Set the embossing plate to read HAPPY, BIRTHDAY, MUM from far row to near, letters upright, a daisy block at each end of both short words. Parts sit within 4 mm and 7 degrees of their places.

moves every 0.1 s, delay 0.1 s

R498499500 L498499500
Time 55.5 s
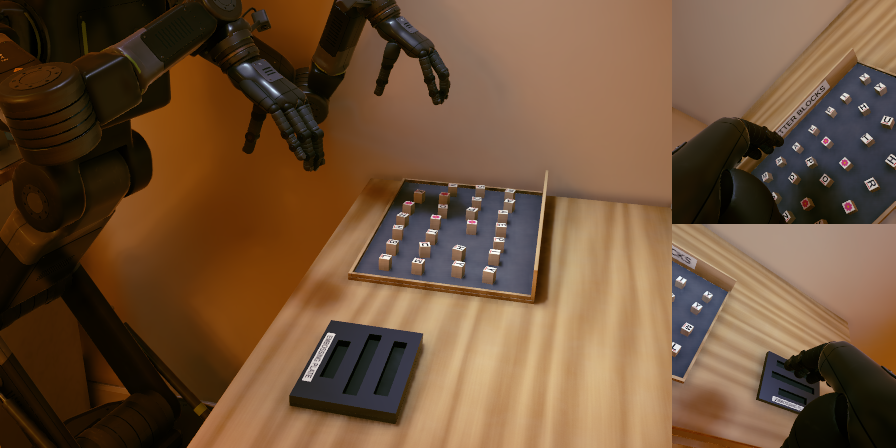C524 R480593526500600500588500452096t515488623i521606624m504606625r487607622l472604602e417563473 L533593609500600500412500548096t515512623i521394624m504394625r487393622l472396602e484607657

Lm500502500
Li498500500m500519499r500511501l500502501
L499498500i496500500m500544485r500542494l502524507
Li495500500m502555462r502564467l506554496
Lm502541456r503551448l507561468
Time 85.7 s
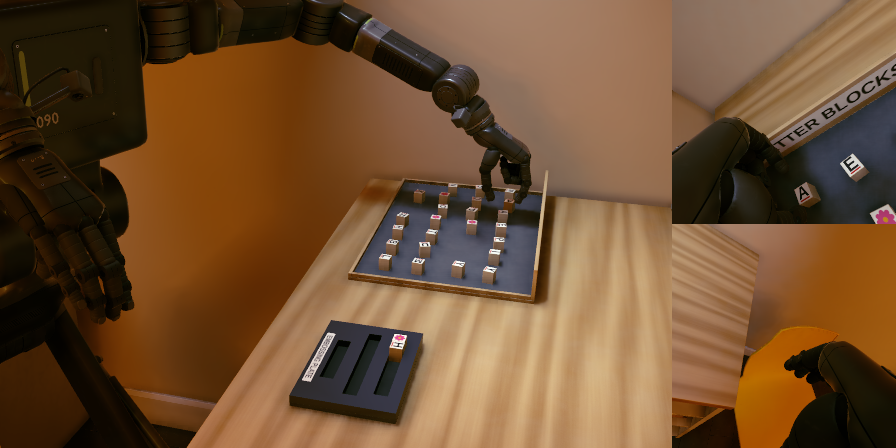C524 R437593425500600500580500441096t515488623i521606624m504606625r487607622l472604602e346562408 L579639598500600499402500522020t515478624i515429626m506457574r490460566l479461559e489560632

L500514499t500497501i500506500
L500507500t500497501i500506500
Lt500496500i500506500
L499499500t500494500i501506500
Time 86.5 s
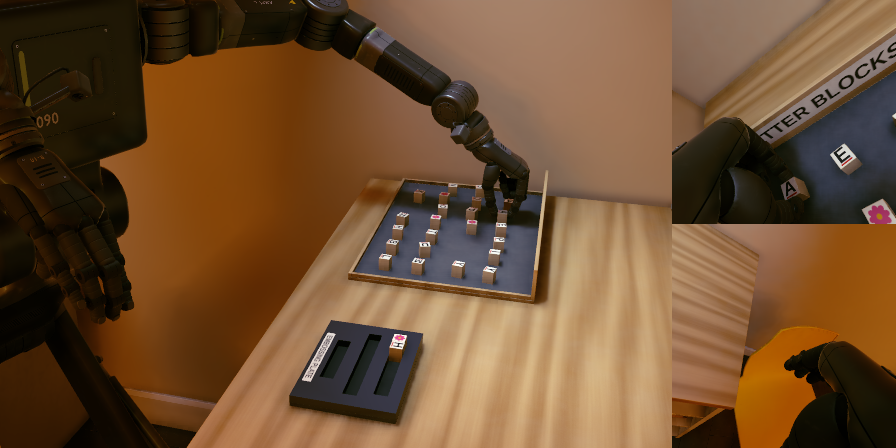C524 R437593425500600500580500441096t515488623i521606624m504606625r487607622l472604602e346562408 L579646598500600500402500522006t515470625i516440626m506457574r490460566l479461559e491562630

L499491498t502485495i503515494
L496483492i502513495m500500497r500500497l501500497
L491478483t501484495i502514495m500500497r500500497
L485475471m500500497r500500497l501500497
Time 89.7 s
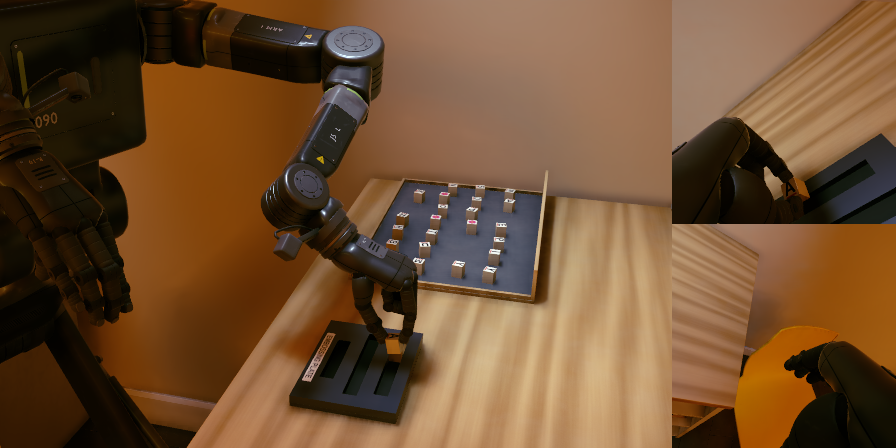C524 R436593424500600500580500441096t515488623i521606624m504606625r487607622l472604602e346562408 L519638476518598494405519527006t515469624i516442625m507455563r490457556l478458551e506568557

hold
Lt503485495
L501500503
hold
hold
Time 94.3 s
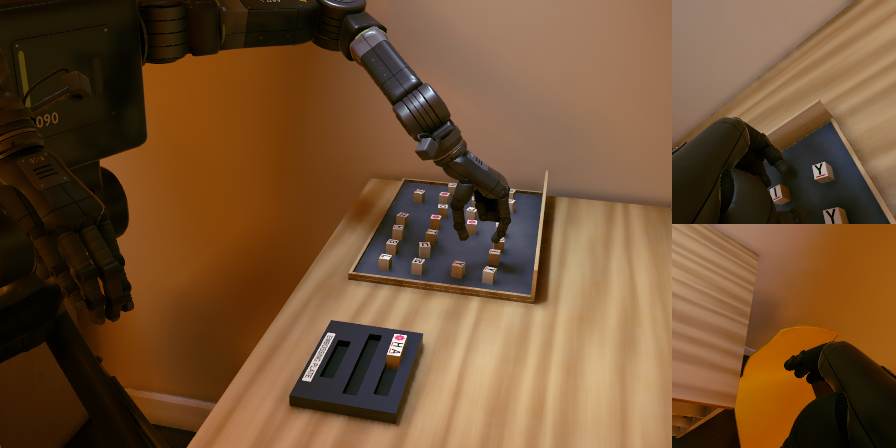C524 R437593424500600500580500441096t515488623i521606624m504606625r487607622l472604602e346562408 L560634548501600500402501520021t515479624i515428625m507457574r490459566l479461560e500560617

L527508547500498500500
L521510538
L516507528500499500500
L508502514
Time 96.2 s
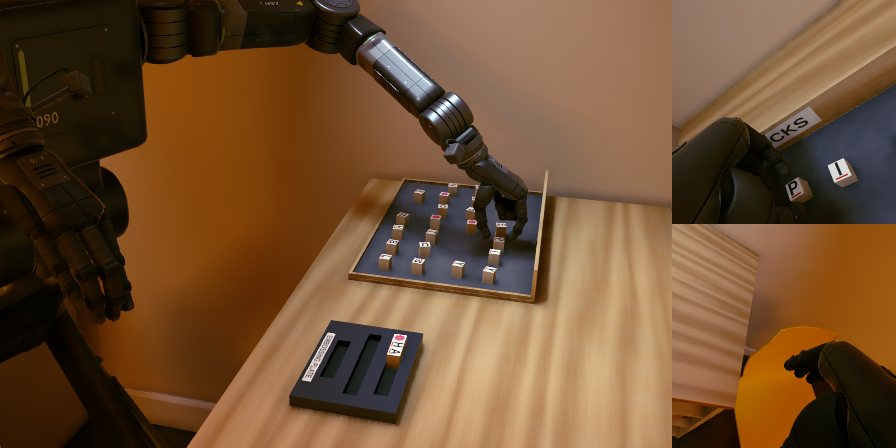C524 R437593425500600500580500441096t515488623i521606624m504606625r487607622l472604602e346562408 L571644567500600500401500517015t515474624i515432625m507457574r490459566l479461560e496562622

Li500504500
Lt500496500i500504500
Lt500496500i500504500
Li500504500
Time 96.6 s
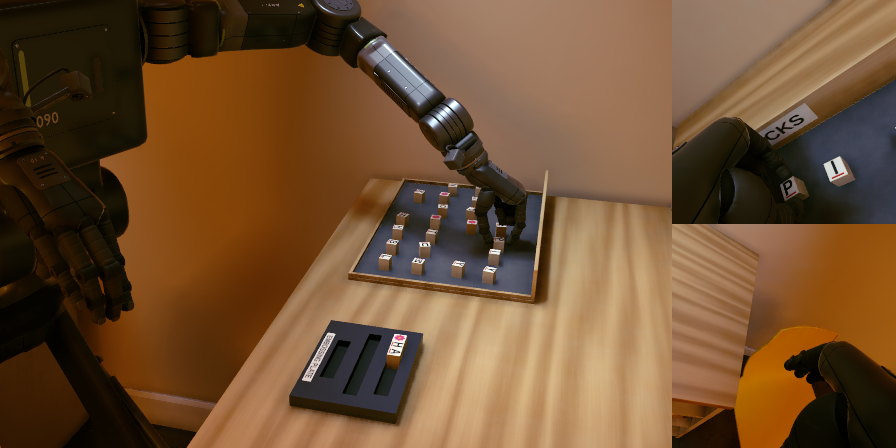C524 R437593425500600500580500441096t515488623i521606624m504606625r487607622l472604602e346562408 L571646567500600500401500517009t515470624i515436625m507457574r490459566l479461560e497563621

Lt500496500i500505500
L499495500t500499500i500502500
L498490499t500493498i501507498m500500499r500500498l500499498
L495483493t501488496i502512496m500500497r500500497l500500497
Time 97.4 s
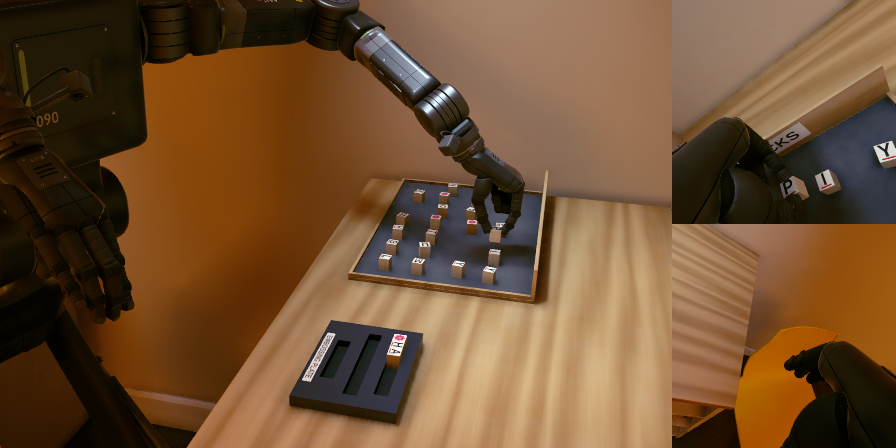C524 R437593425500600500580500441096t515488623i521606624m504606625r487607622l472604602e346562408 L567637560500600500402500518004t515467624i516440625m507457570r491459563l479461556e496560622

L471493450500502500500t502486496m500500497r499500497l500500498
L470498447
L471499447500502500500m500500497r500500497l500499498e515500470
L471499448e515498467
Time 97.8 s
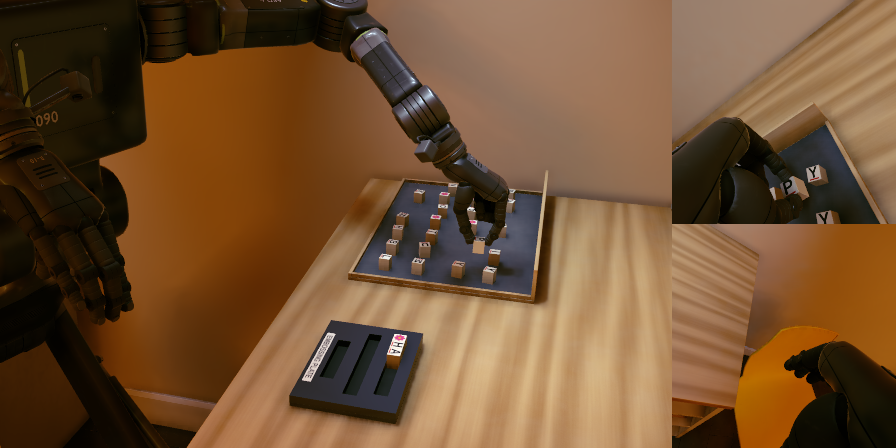C524 R437593424500600500580500441096t515488623i521606624m504606625r487607622l472604602e346562408 L556635541500600500402500520004t515467624i516440625m507456567r490460560l479461554e500560616

L470498447500502501500m500500497r500499498l500499498
L470499448
L470499448500502500500
L470499448m499499499r500499499l500499499e510503456
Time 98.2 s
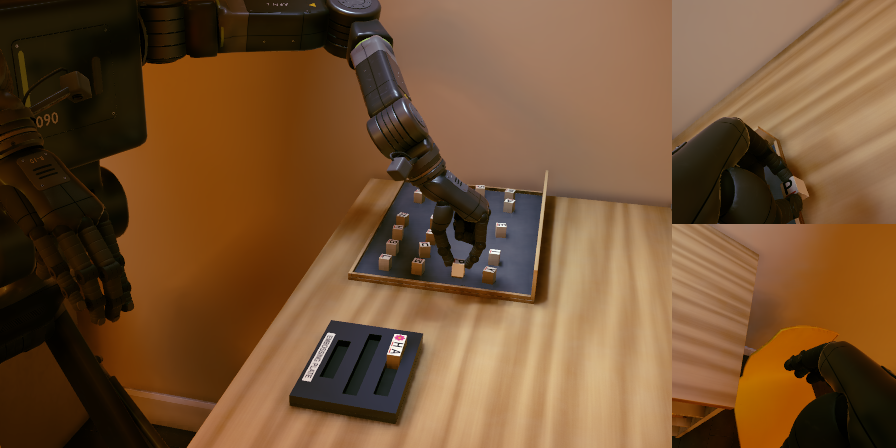C524 R437593424500600500580500441096t515488623i521606624m504606625r487607622l472604602e346562408 L545635520500600500402500522004t515467624i516440625m507456564r490459557l479459552e506560602

L470499448500502500500e508502453
L471499448e506501451
L470500448500502500500r499499499e503504450
L470501449500502498500e500505450
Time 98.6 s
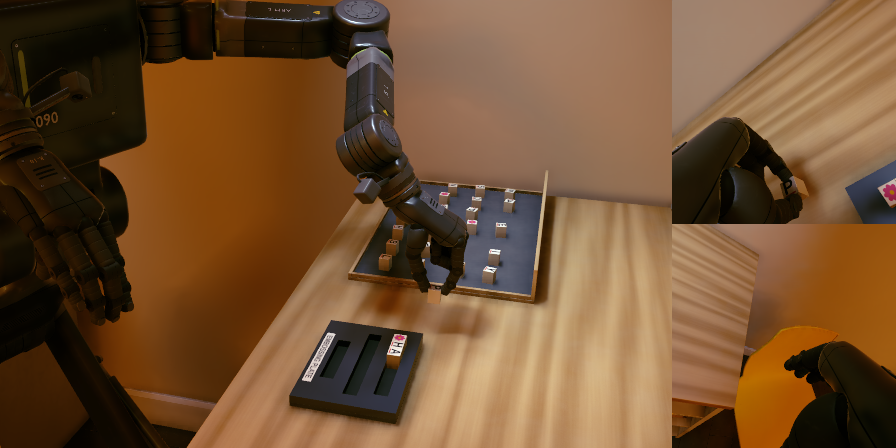C524 R437593424500600500580500441096t515488623i521606624m504606625r487607622l472604602e346562408 L534635500500600500403500524005t515467624i516440625m506455563r490458557l478459551e509561584

L470501449499502496500e496508448
L471504453498501493500e493510451
L473506457497501490500e491511454
L478508466496501489500e490512461
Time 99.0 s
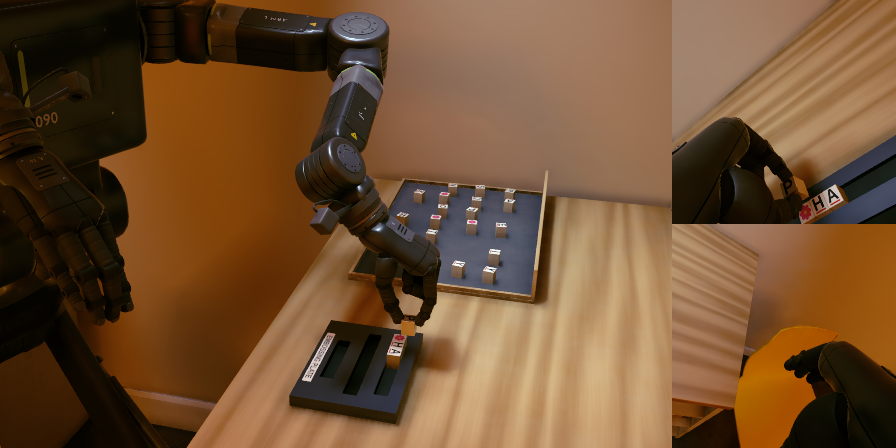C524 R437593424500600500580500441096t515488623i521606624m504606625r487607622l472604602e346562408 L523636481506600499404506526005t515467624i516440625m506455563r489458556l478459551e508564565

L483507475496501489500
L491503487
L496501496
hold
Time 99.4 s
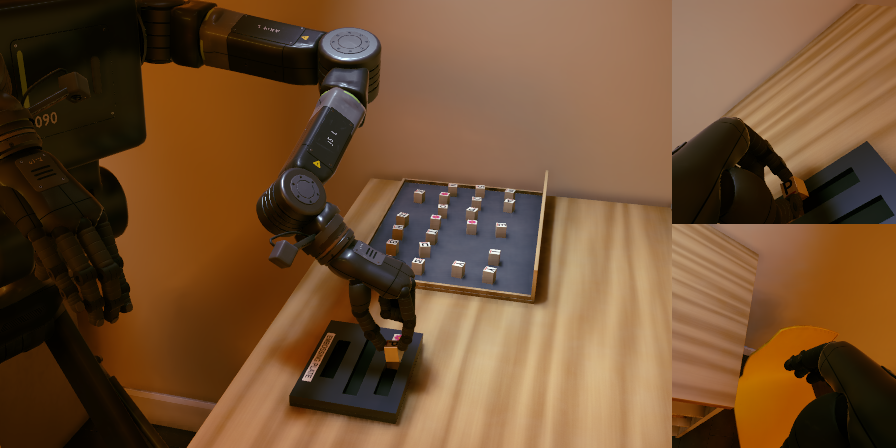C524 R436593424500600500580500441096t515488623i521606624m504606625r487607622l472604602e346562408 L518639471518598495405519527005t515467624i516440625m506455563r489458556l478459551e505568553

hold
hold
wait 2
L500499503
hold
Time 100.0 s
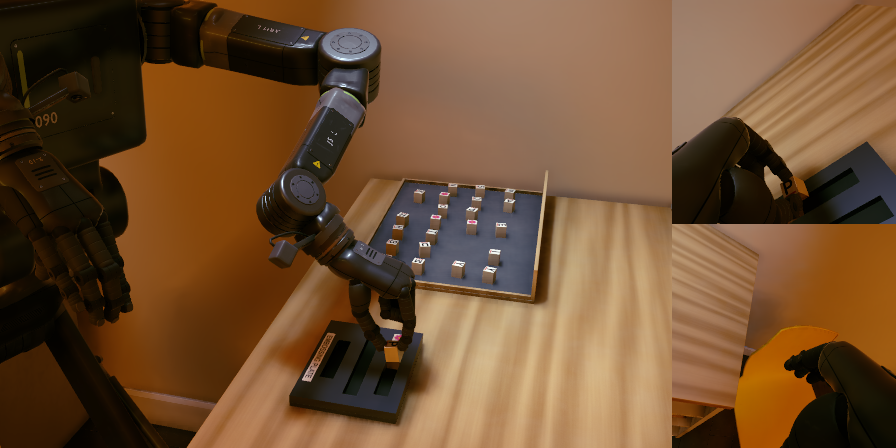C524 R436593424500600500580500441096t515488623i521606624m504606625r487607622l472604602e346562408 L518639471518598495405518527005t515467624i516440625m506455563r489458556l478459551e505568553

hold
L500499502
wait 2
L499505502500499498500
L498511502500498497500
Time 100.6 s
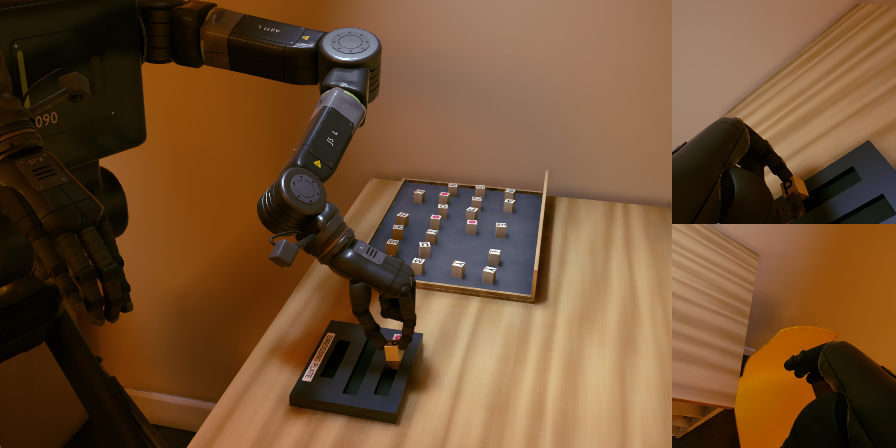C524 R436593424500600500580500441096t515488623i521606624m504606625r487607622l472604602e346562408 L518639472518598495405518527005t515467624i516440625m506455563r489458556l478459551e505568553

L497513503
L499508503
L498504504
L498501503
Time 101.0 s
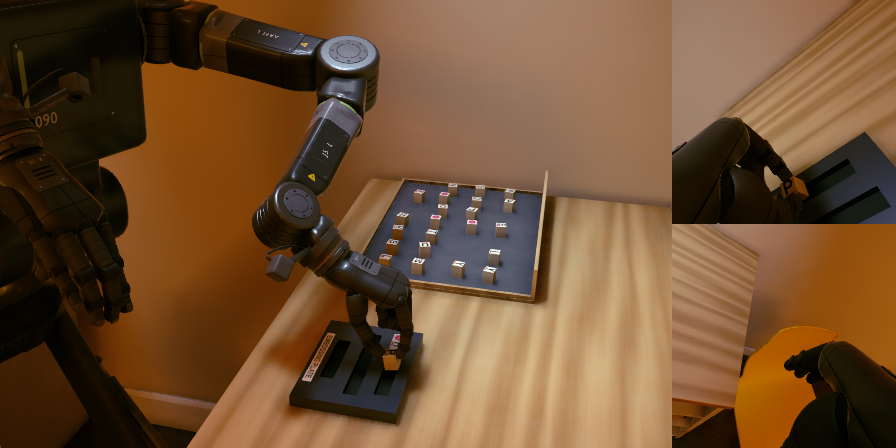C524 R436593424500600500580500441096t515488623i521606624m504606625r487607622l472604602e346562408 L517643472520598495405521525005t515467624i516440625m506455563r489458556l478459551e504571552

L499501502501500503500
L501501501502500506500
L503502501502500510500
L505503500503500512500e502495503
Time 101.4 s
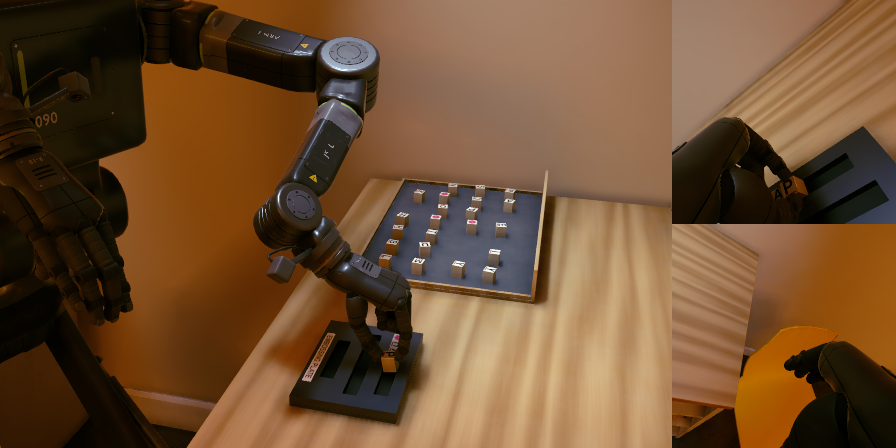C524 R436593424500600500580500441096t515488623i521606624m504606625r487607622l472604602e346562408 L517644473517598497405517525004t515467624i516440625m506455563r489458556l478459551e504571552

L504503501503500511500
L503502500502500508500
hold
L501500501
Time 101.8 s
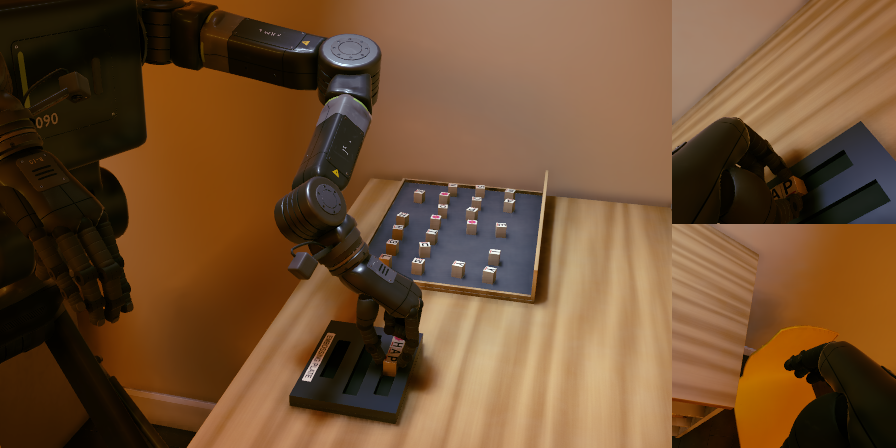C524 R437593424500600500580500441096t515488623i521606624m504606625r487607622l472604602e346562408 L518645473503600500403503526005t515467624i516440625m506455563r489458556l478459551e504570553

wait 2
L500500502t501493498i501507498
Lt500499500i500500501
Lt500501500i500499500
Lt500502500i500499500
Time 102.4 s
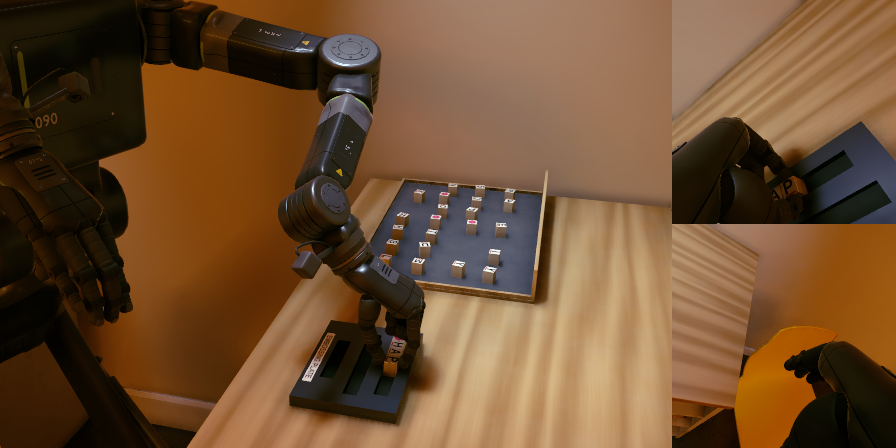C524 R436593424500600500580500441096t515488623i521606624m504606625r487607622l472604602e346562408 L518646473502600500403502526006t515468624i515438626m506455563r489458556l478459551e504570553

L499498502t500502500i500498499
L498495502t500503500i500497500
L497488501t500509500i500491500m500500502r500500503l500501503
L498482502m500501507r500501504
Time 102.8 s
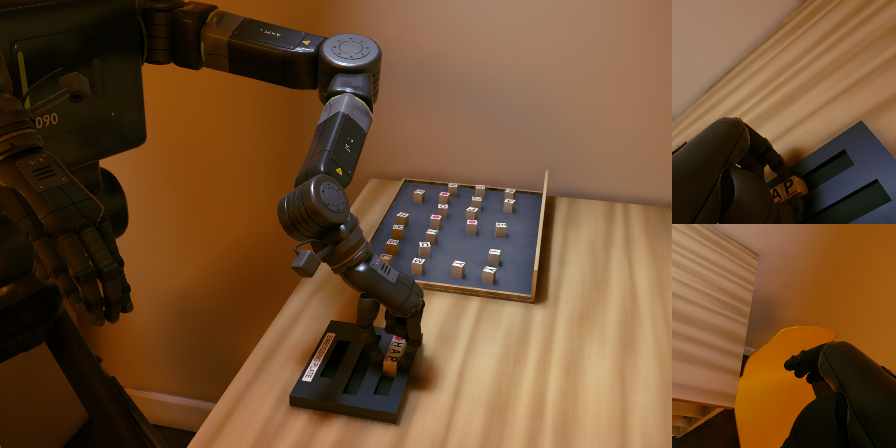C524 R437593424500600500580500441096t515488623i521606624m504606625r487607622l472604602e346562408 L518645473502600500403502526010t515471624i516436625m506455563r489458556l478459551e505570553

L502479509500501500500m500500505r501503504l501502506
L507480519m500500506r500501505
L512482532500502501500m500500502l500500503e509486532
L515484541500503501500m500500502r500500504l500500502e509486542
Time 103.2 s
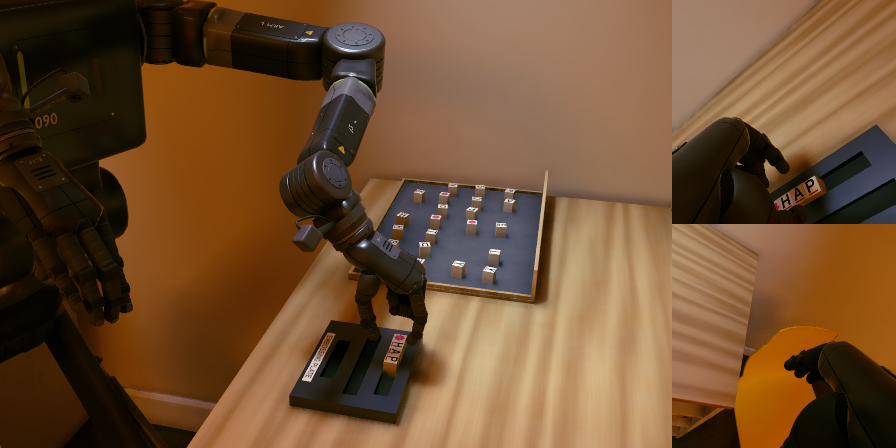C524 R436593424500600500580500441096t515488623i521606624m504606625r487607622l472604602e346562408 L519638477502600500404502527021t515478624i516428626m506456570r490460562l479461557e506567558

L518490550500504500500m500500502r500500502l500500502e508486553
L519495556500504500500r500500502
L521499559500504501500m500500502
L521499558500503501500m500500502
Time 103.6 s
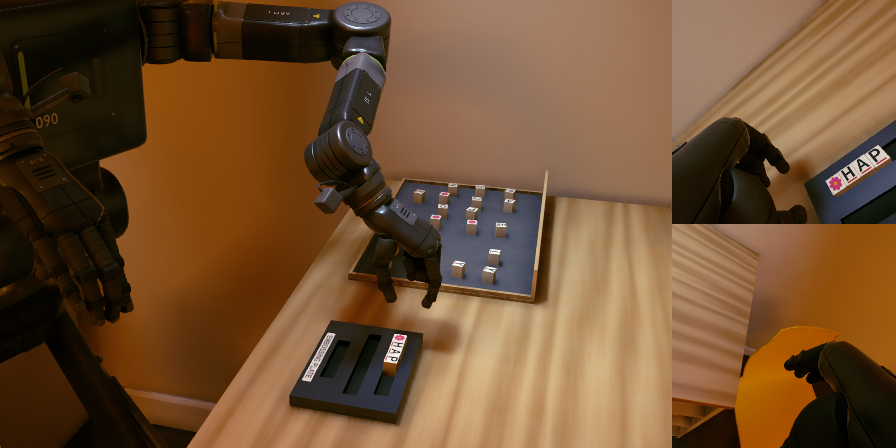C524 R437593424500600500581500441096t515488623i521606624m504606625r487607622l472604602e346562408 L526634497502600500405502531021t515478624i516428626m506456572r490459565l478461559e509562577

L521499558500503500500e491495559
L520499558500503500500e487494558
L521499558500503500500m500500501e484493555
L521500559500503501500
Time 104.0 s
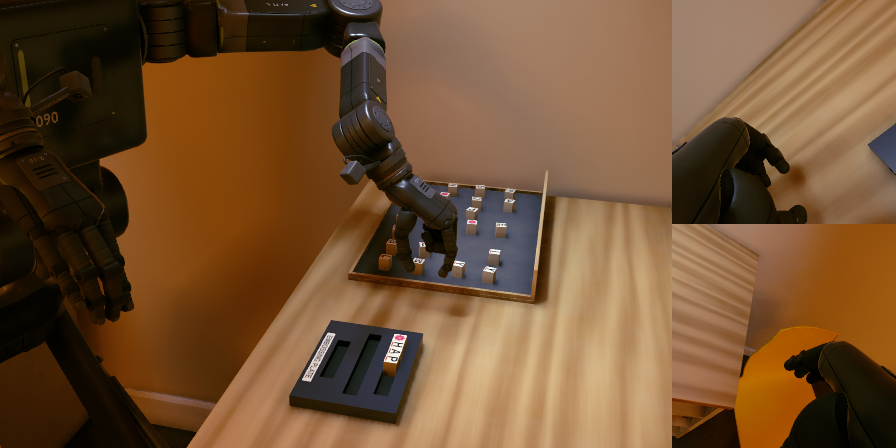C524 R437593424500600500580500441096t515488623i521606624m504606625r487607622l472604602e346562408 L534634519502600500406501535021t515478624i516428626m506456574r490459565l478461559e506560600

L521499558500504500500
L521498558500504500500
L521499558500503500500
L521499558500503500500
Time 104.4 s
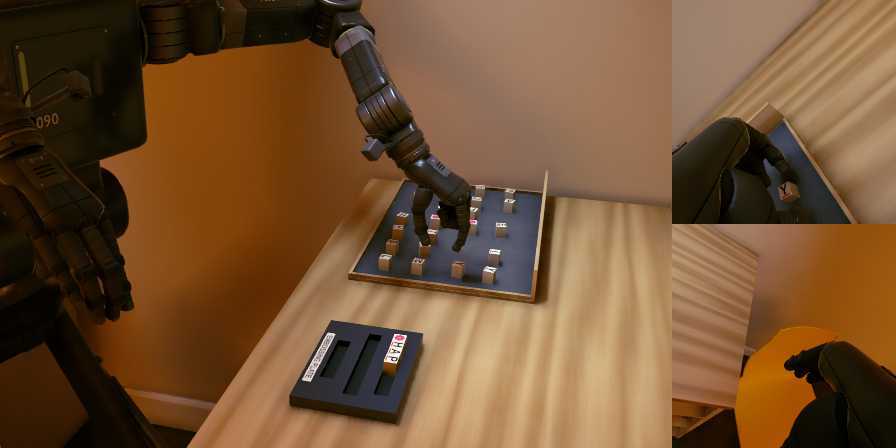C524 R437593424500600500581500441096t515488623i521606624m504606625r487607622l472604602e346562408 L543634541501600500408501540021t515478624i516428626m506457574r490459565l478461559e498559620

L521499558500503500500
L521499558500503500500
L521499558500503500500
L521499558500504500500
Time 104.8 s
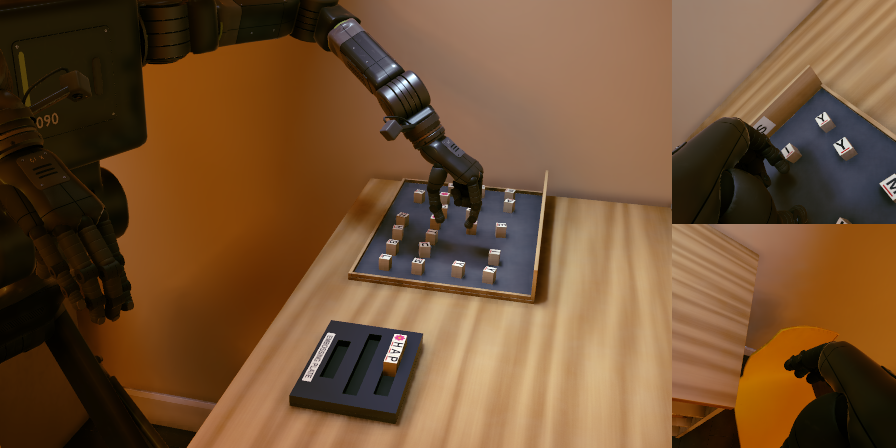C524 R437593425500600500580500441096t515488623i521606624m504606625r487607622l472604602e346562408 L551634564501600500410501544021t515478624i516428626m506457574r490459566l478461559e487559634

L521499558501504500500
L521500557501504500500
L519505553500503500500
L518509548500503500500
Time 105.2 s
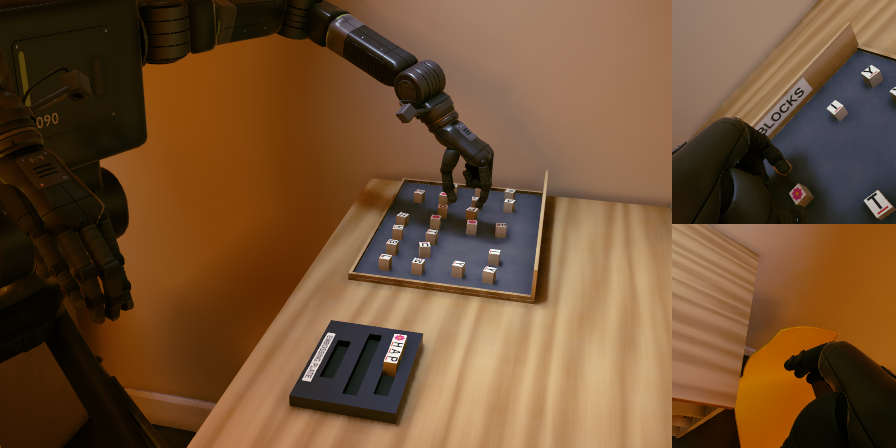C524 R437593425500600500580500441096t515488623i521606624m504606625r487607622l472604602e346562408 L559635586500600500412500548021t515478624i516428626m506457574r490459565l478461559e480559641

L515510539500503500500
L511507529501503500500
L505503515
L501501505
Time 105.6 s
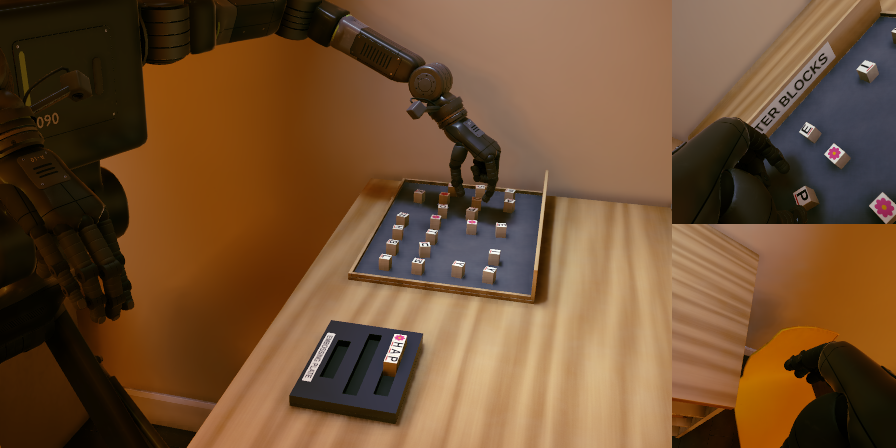C524 R437593425500600500580500441096t515488623i521606624m504606625r487607622l472604602e346562408 L565638601500600500414500551021t515478624i516428626m506457574r490459566l478461559e479560642

hold
L500499499
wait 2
L499508498t500496500i499505500
L498517498
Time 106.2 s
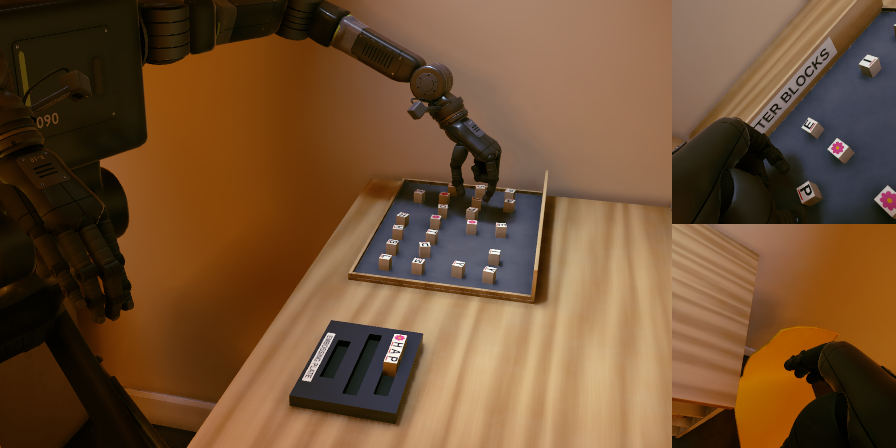C524 R437593425500600500580500441096t515488623i521606624m504606625r487607622l472604602e346562408 L565639602500600500414500551021t515478624i516428626m506457574r490459566l478461559e479560642

L498520498500501500500t500496500i500506500
L499515499t500496500i500506499
L500508499i501506500
L500503499t500497500i500505500
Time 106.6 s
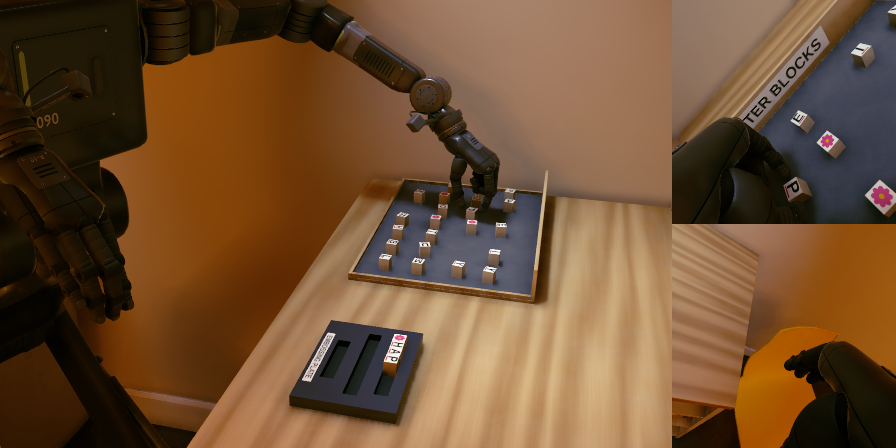C524 R437593425500600500580500441096t515488623i521606624m504606625r487607622l472604602e346562408 L565645601500600500415500552013t515474624i515435626m506457574r490459566l478461559e481560640

Lt500497500i501504500
Lt500496500i501506500
Lt500496500
L499498499500499500500t500498500i500503499
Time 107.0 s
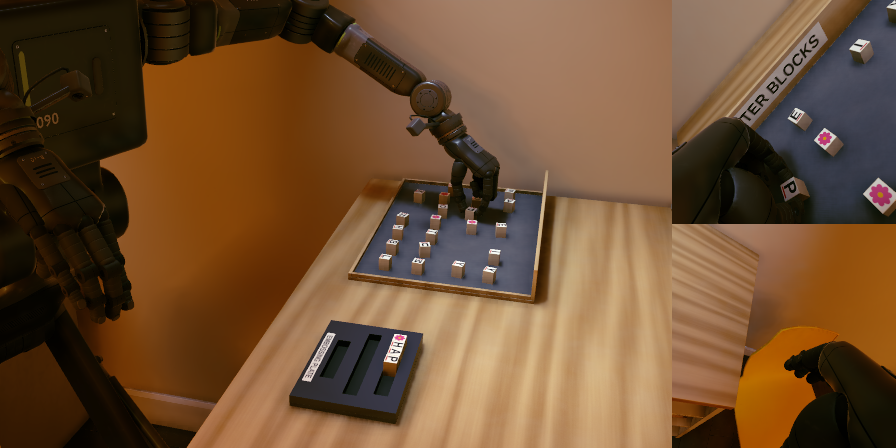C524 R437593425500600500580500441096t515488623i521606624m504606625r487607622l472604602e346562408 L565646601500600500415500552007t515471624i516440626m506456574r490459566l478461559e482561640

L499498499500496500500t501493498i501507497m500500498r500500499l501500499
L499497500500491500500t501487496i502512495m500500497r500500497l501500497
L499496499500486500500t501486495i502513495
L500495499500483500500t501485495i502514495m500500497r500500497
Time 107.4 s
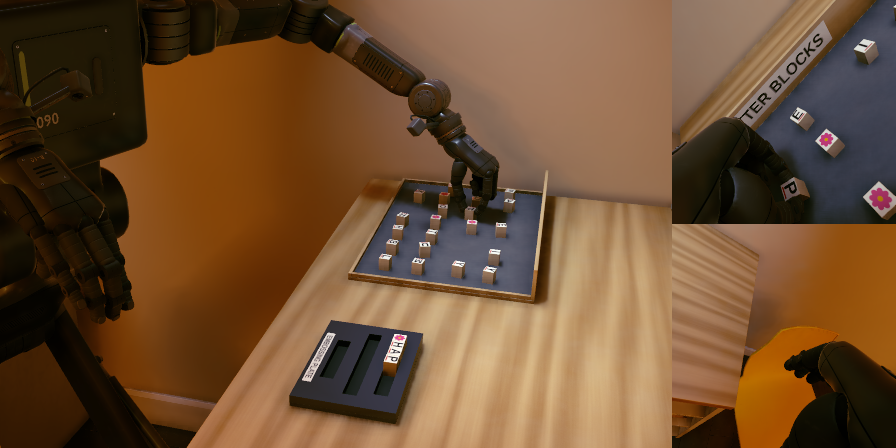C524 R437593425500600500580500441096t515488623i521606624m504606625r487607622l472604602e346562408 L565646601500600500412500548006t515470624i516441625m506456573r490459564l479461558e481560640

L500496499500482500500t501486496m500500497r500500497l501499498
L500498500500481500500m500500497l501499498
L499499499500481500500m500500497r500500497l500500498
L500499499500481500500t502486496m500500497l500500498
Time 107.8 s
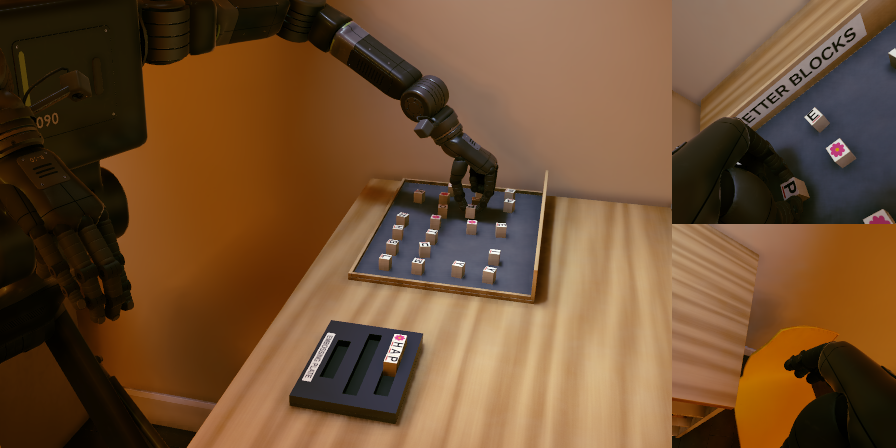C524 R437593425500600500580500441096t515488623i521606624m504606625r487607622l472604602e346562408 L565645601500600500403500526005t515469624i516442625m506456569r490459561l479460555e480560641

L500499499500481500500m500500497r500499497l500500498
L500499499500481500500
L500499499500481500500m500500497r500499498l500499498e507498495
L500500499500481500500
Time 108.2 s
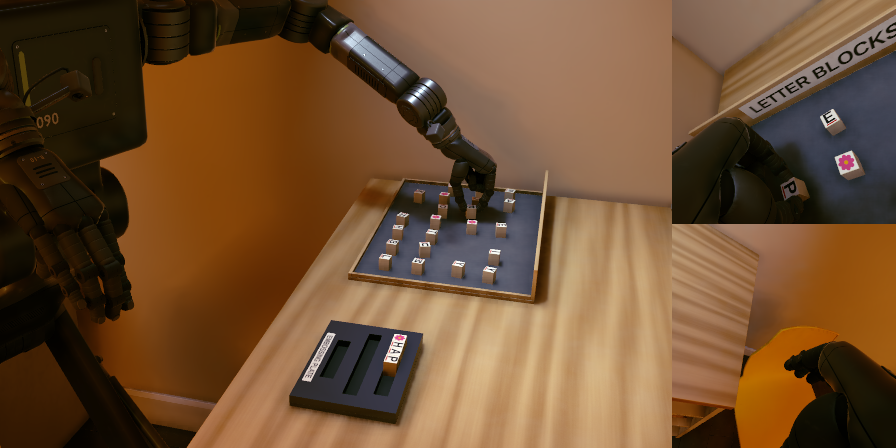C524 R437593425500600500580500441096t515488623i521606624m504606625r487607622l472604602e346562408 L565645601500600500400500501005t515469624i516442625m506456566r490459558l479460553e481560640

L500501499500484500500
L499503499501487500500m500499499r500499499l500499499
hold
L499500500500497500500
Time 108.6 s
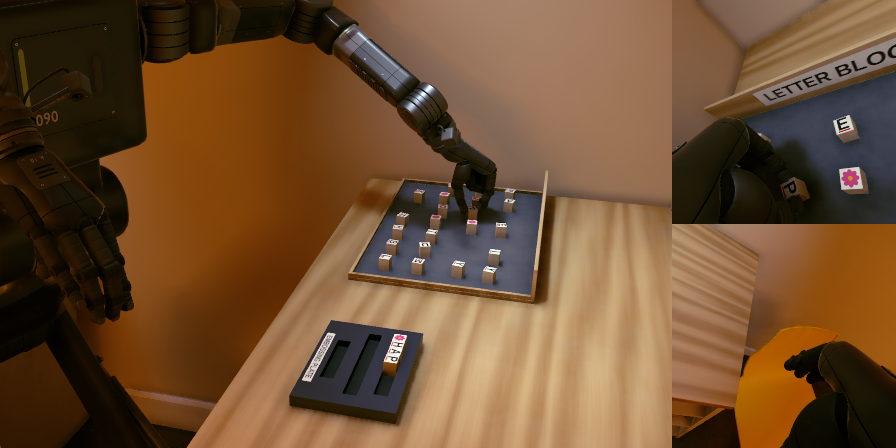C524 R437593425500600500580500441096t515488623i521606624m504606625r487607622l472604602e346562408 L565646601500600500402500479005t515469624i516442625m506456564r490458557l478459551e484560637

hold
hold
hold
hold
hold
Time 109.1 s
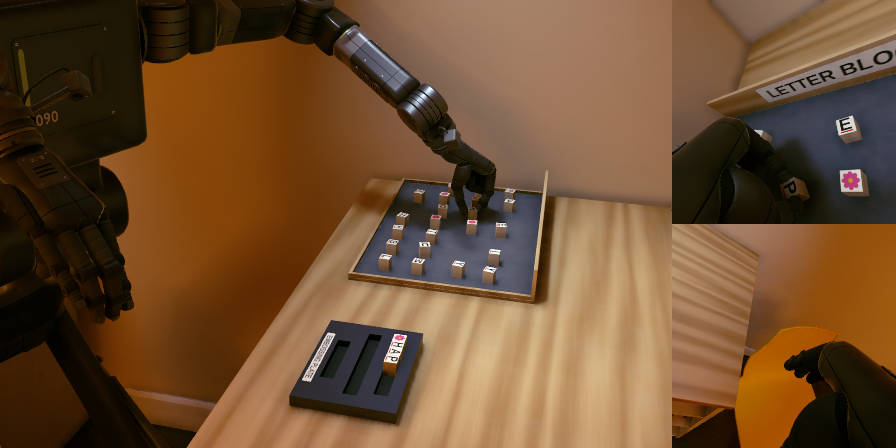C524 R437593425500600500580500441096t515488623i521606624m504606625r487607622l472604602e346562408 L565646601500600500403500476006t515469624i516442625m506455563r490458556l478458551e484560637

L500498498
L499498497
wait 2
L500499499
hold
Lt502489497i501510497
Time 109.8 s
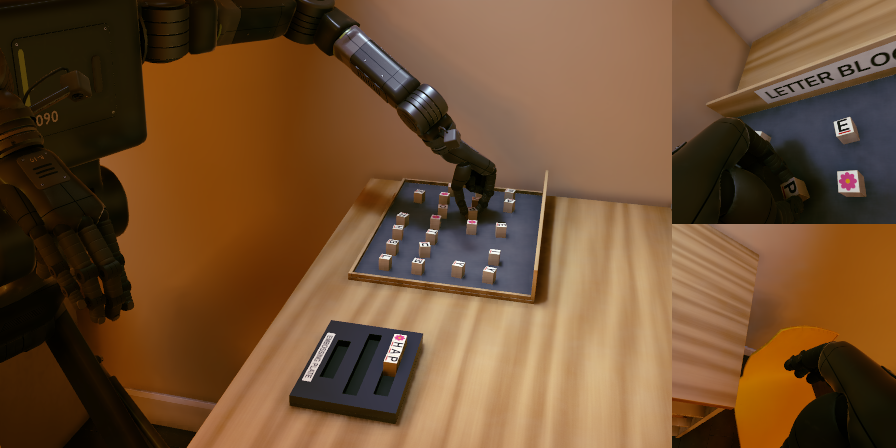C524 R437593425500600500580500441096t515488623i521606624m504606625r487607622l472604602e346562408 L565646600500600500403500476006t515469624i516442625m506455563r490458556l478458551e484560637

Lt500496499i500503499
L499500500t500501500i500499500
Lt500502500
L499499500t500502500i500499500
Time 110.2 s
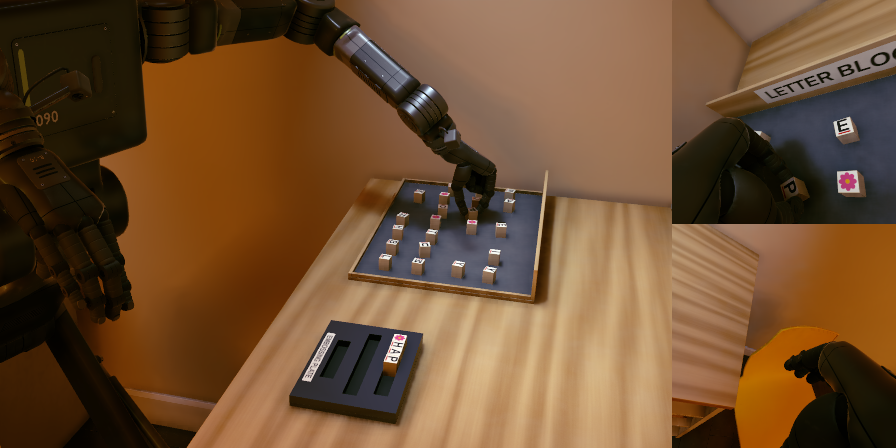C524 R437593425500600500580500441096t515488623i521606624m504606625r487607622l472604602e346562408 L565646601500600500403500476008t515470624i516440626m506455563r490458556l478458551e485560637

L500496499t500502500i500498500
L500493499t500505500i500493500m500500502r500501502l500501501
L500488499t500508500i499489500m500499504r500503503
L499484500t500506500i499491500m500501506r500501506l501502505
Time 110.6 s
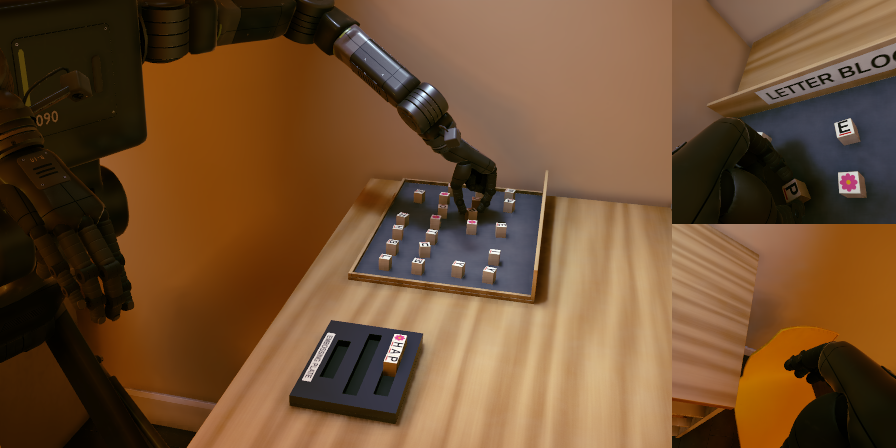C524 R437593425500600500580500441096t515488623i521606624m504606625r487607622l472604602e346562408 L565645600500600500403500476014t515474624i516436626m506455564r490458557l478459551e484560637

L500486500500504500500t500502500m500500506r500501504l501501504
L499493500500509500500m500501505r500500503l501501506
L500497499500515500500m500501504r500500502
L500498499500519500500m500501504r500500502l500501504
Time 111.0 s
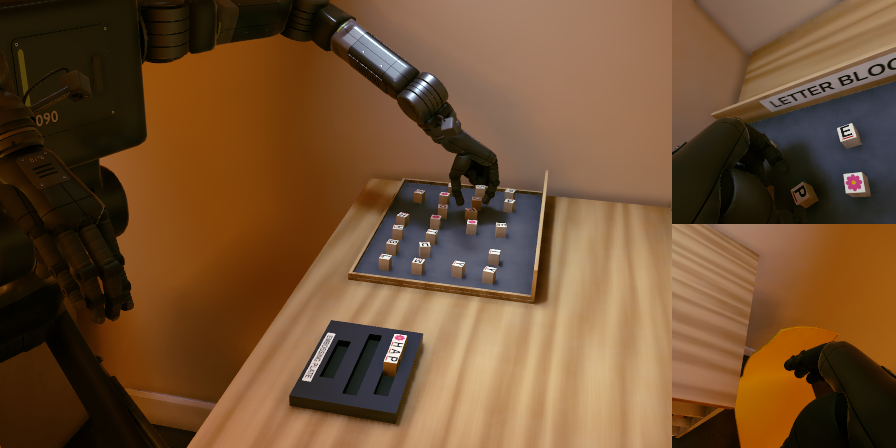C524 R437593425500600500580500441096t515488623i521606624m504606625r487607622l472604602e346562408 L564641600500600500401500484021t515478624i515428626m507456571r490460562l479460557e482560639

L500498499500521500500m500500502r500500502l500500502
L499498499500521500500r500500502l500500501
L499498499500520500500r500500502
L499497500500520500500
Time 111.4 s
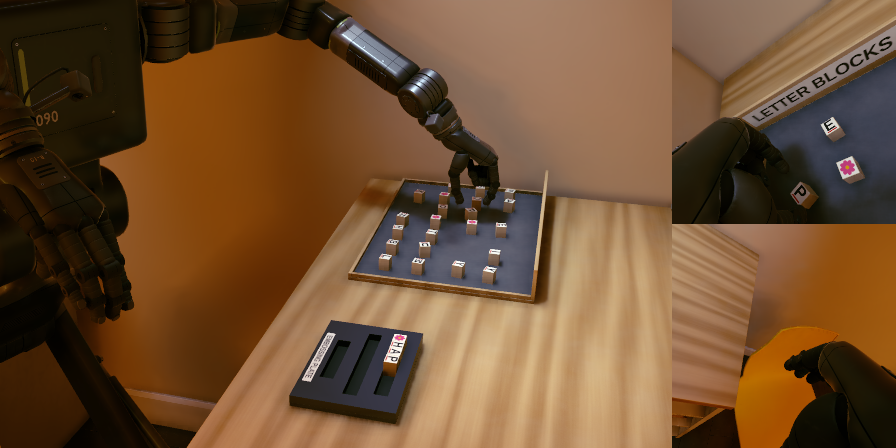C524 R437593425500600500580500441096t515488623i521606624m504606625r487607622l472604602e346562408 L565641600500600500401500511021t515478624i515428626m507456574r490460565l479461559e480559641

L500498500500521499500m500500501
L500497499500521499500
L500498499500521500500
L500497499500521500500
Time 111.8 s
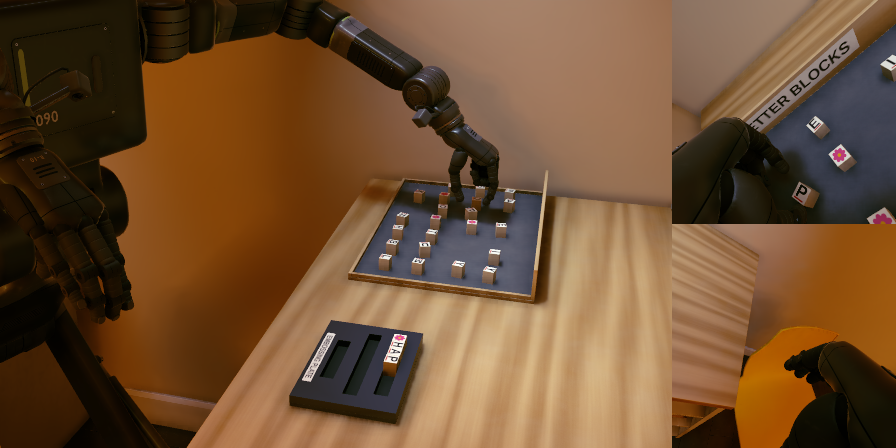C524 R437593425500600500580500441096t515488623i521606624m504606625r487607622l472604602e346562408 L565640600500600500407500537021t515478624i515428626m507456574r490460566l479461559e479559642

L499498499500521500500
L499497499500521500500
L499497499500521500500
L500497498500522500500
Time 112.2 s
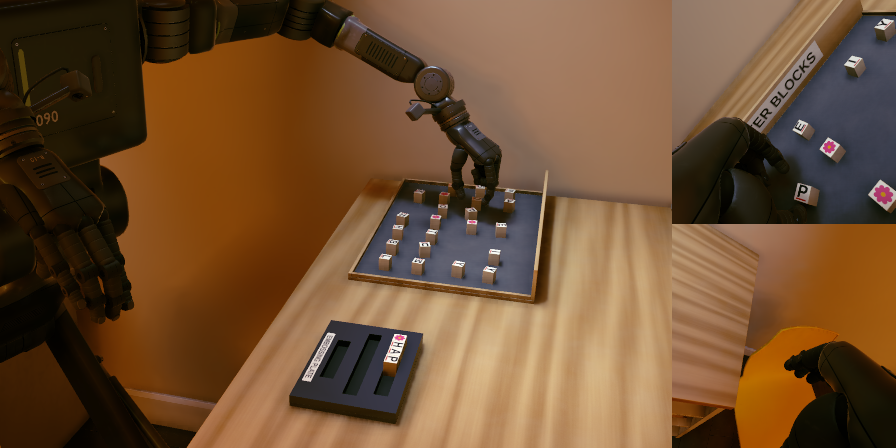C524 R437593425500600500580500441096t515488623i521606624m504606625r487607622l472604602e346562408 L565640600500600500421500561021t515478624i515428626m507456574r490460566l479461559e480559641

L499498498500522500500
L500498498500521500500
L500498499500521499500
L500497499500521500500
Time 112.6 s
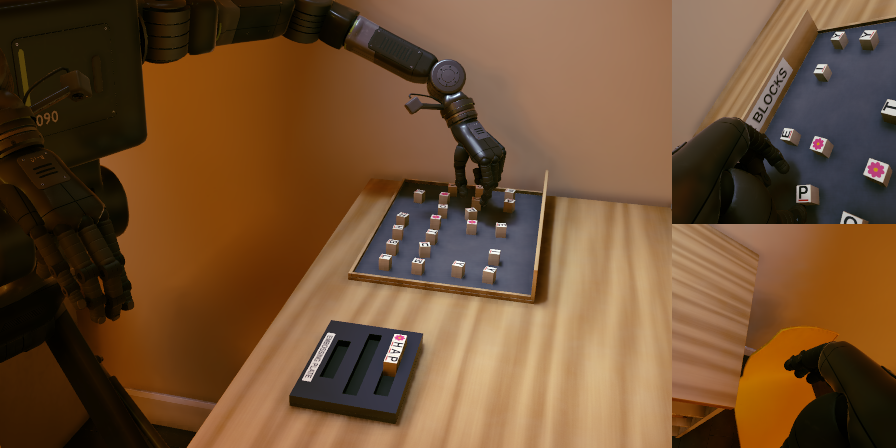C524 R437593425500600500580500441096t515488623i521606624m504606625r487607622l472604602e346562408 L565639600500600500441500581021t515478624i515428626m507456574r490460566l479461559e484560638

L499497499500521500500
L499497499500520500500e515502485
L499498499500518500500
L500497499500515500500
